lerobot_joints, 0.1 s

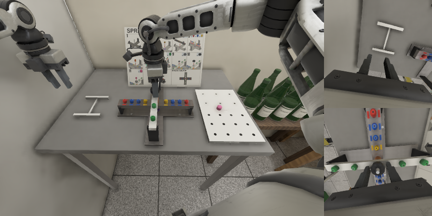R joints 111 28 -116 87 -69 76 155, 490 -134 115, -1 0 -100, 98 -22 -1, 46. L joints 100 19 -101 46 102 -92 5, 600 194 148, -1 0 -100, -36 -93 0, 36. Torso joints 459. Base. Head -20 46. Camera 115 -27 418, 65 -24 -72, -34 -94 0
{"right_j1.pos": 111.2, "right_j2.pos": 27.9, "right_j3.pos": -116.4, "right_j4.pos": 87.3, "right_j5.pos": -69.5, "right_j6.pos": 75.9, "right_j7.pos": 155.0, "right_grip.pos": 42, "left_j1.pos": 100.2, "left_j2.pos": 19.4, "left_j3.pos": -101.0, "left_j4.pos": 46.0, "left_j5.pos": 102.4, "left_j6.pos": -91.6, "left_j7.pos": 5.1, "left_grip.pos": 32, "t1.pos": 458.8, "forward.pos": 0.0, "left.pos": 0.0, "turn_left.pos": 0.0, "pan.pos": -20.0, "tilt.pos": 46.4}

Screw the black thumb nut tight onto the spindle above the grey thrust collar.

{"right_j1.pos": 109.6, "right_j2.pos": 28.7, "right_j3.pos": -113.8, "right_j4.pos": 87.8, "right_j5.pos": -72.0, "right_j6.pos": 77.3, "right_j7.pos": 127.2, "right_grip.pos": 42, "left_j1.pos": 100.2, "left_j2.pos": 19.4, "left_j3.pos": -101.0, "left_j4.pos": 46.1, "left_j5.pos": 102.4, "left_j6.pos": -91.6, "left_j7.pos": 5.1, "left_grip.pos": 32, "t1.pos": 458.8, "forward.pos": 0.0, "left.pos": 0.0, "turn_left.pos": 0.0, "pan.pos": -20.0, "tilt.pos": 46.4}
